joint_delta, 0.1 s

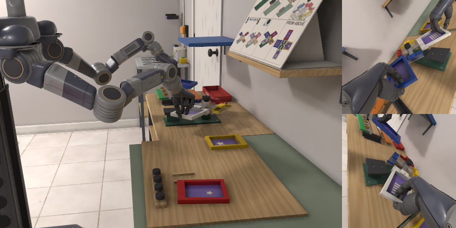R joints 14 68 -68 63 60 -58 0, 630 18 85, 3 3 -100, 73 68 5, 7, tips 15 33 125, 24 55 125, 6 56 125, -11 43 56, -22 41 51. L joints 39 64 -25 59 53 -88 -39, 630 362 164, 5 -3 -100, -86 51 -6, 7, tips 14 -34 125, 24 -56 125, 7 -57 125, -10 -43 56, -22 -42 51. Torso joints 535. Base. Camera 395 -1306 517, 13 94 -31, 99 -15 -2

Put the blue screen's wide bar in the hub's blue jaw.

R499500500500499501502493t501504499i500498499m500499499r500500500l500500500 L504475498514511494468493t502487496i498507498m499509495r500500500l500500500 B500500500
